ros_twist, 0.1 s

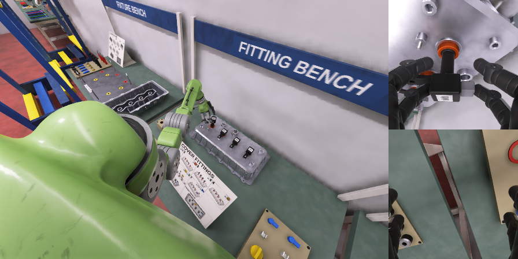R 147 -493 168, 0 0 -100, 42 91 0, 126, tips 18 -74 147, 18 74 147, -18 74 147, -18 -74 147. L 635 326 137, 17 -45 -88, 93 38 -1, 46, tips 18 31 146, 18 -31 147, -18 -33 147, -18 33 147. Base. Head 38 53. Camera 92 46 806, 47 37 -80, 61 -79 0

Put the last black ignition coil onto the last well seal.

right_twist: {linear: {x: 0.000, y: 0.000, z: 0.000}, angular: {x: 0.00, y: 0.00, z: 0.00}}
right_gripper: {position: 0.126}
right_thumb: {thumb_x: 0.000, thumb_y: 0.000, thumb_z: 0.000}
right_index: {index_x: 0.000, index_y: 0.000, index_z: 0.000}
right_middle: {middle_x: 0.000, middle_y: 0.000, middle_z: 0.000}
right_ring: {ring_x: 0.000, ring_y: 0.000, ring_z: 0.000}
left_twist: {linear: {x: 0.001, y: -0.001, z: -0.032}, angular: {x: 0.06, y: 0.00, z: -0.04}}
left_gripper: {position: 0.047}
left_thumb: {thumb_x: 0.000, thumb_y: 0.000, thumb_z: 0.000}
left_index: {index_x: 0.000, index_y: 0.000, index_z: 0.000}
left_middle: {middle_x: 0.000, middle_y: 0.000, middle_z: 0.000}
left_ring: {ring_x: 0.000, ring_y: 0.000, ring_z: 0.000}
cmd_vel: {linear: {x: 0.000, y: 0.000}, angular: {z: 0.00}}
head: {pan: 0.00, tilt: 0.00}
